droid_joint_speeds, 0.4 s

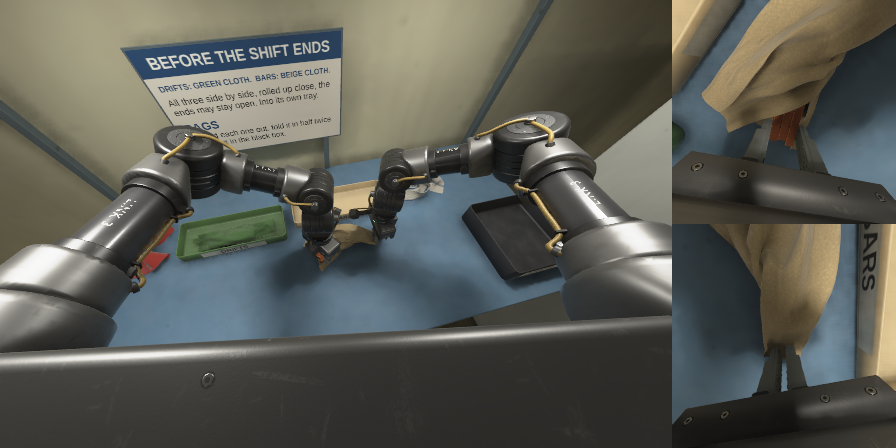R joints 81 19 -114 95 -64 -11 64, 482 -156 16, 0 0 -100, 98 19 0, 8. L joints 79 1 -112 95 -69 -12 136, 422 24 18, 0 0 -100, -74 -68 0, 33. Torso joints 838. Base. Head -3 57. Camera 119 -3 671, 54 -3 -84, -5 -100 0

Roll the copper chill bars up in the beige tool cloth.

[0.00, 0.00, 0.00, 0.00, 0.00, 0.00, 0.00, 0.92, 0.00, 0.00, 0.00, -0.01, 0.00, 0.01, -0.01, 0.74, 0.000, 0.000, 0.000, 0.000, 0.00, 0.00]
